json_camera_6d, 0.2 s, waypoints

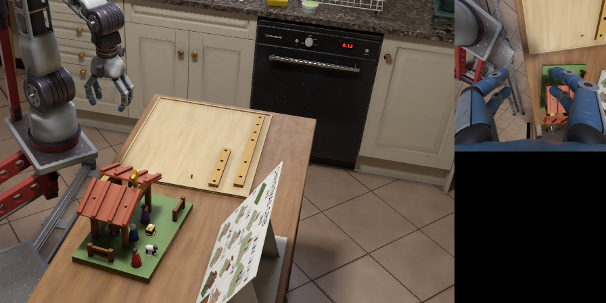R -338 -146 1852, -6 81 58, 95 23 -22, 69, tips 18 -43 147, 18 43 147, -18 42 146, -18 -43 147. Base. Camera 1253, 5 -81 -58
{"arm": {"position": [-0.338, -0.146, 1.852], "rotation": [0.312, -0.539, 0.782, 0.948, 0.225, -0.223], "gripper": 0.069, "thumb": [0.018, -0.043, 0.147], "index": [0.018, 0.043, 0.147], "middle": [-0.018, 0.042, 0.146], "ring": [-0.018, -0.043, 0.147]}, "base": [0.000, 0.000, 0.000]}

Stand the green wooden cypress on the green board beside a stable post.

{"done": true}
